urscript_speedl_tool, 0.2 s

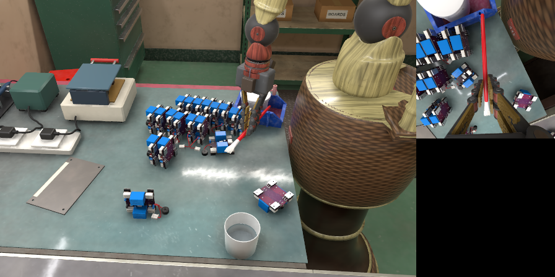R 115 613 800, -6 99 -9, 84 0 -55, 10. Camera 722, 0 64 77, 100 0 0

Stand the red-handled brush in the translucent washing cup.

speedl(in_tool([-0.020, -0.003, -0.109, 0.03, -0.01, -0.05]), a=5)
rq_move(255)
